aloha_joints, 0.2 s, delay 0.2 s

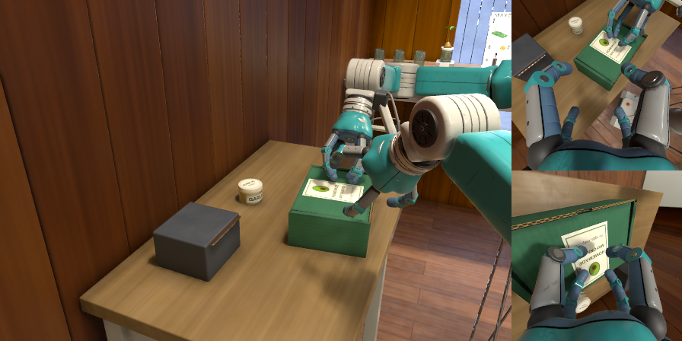R joints 74 49 -52 108 87 -68 43, 479 -60 106, 19 56 -81, 83 34 43, 40, tips 0 -27 123, 26 0 123, 0 27 123, -27 0 123. L joints 69 69 -42 120 -83 58 -41, 458 130 184, 32 -67 -67, -43 -73 53, 90, tips 0 52 123, 52 0 123, 0 -51 124, -52 0 123. Torso joints 369. Base. Camera 537 741 486, 13 -90 -42, -99 -14 -2
[1.209, 1.198, -0.737, 2.103, -1.456, 1.018, -0.723, 0.71, 0.000, 0.052, 0.123, 0.052, 0.000, 0.123, 0.000, -0.051, 0.124, -0.052, 0.000, 0.123, 1.285, 0.859, -0.908, 1.887, 1.522, -1.186, 0.756, 0.32, 0.000, -0.027, 0.123, 0.026, 0.000, 0.123, 0.000, 0.027, 0.123, -0.027, 0.000, 0.123, 0.369, 0.000, 0.000, 0.000]

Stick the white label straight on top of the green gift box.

[1.209, 1.199, -0.737, 2.104, -1.457, 1.017, -0.722, 0.71, 0.000, 0.052, 0.123, 0.052, 0.000, 0.123, 0.000, -0.052, 0.124, -0.052, 0.000, 0.124, 1.308, 0.880, -0.883, 1.904, 1.545, -1.209, 0.786, 0.46, 0.000, -0.039, 0.123, 0.039, 0.000, 0.123, 0.000, 0.039, 0.123, -0.039, 0.000, 0.123, 0.369, 0.000, 0.000, 0.000]
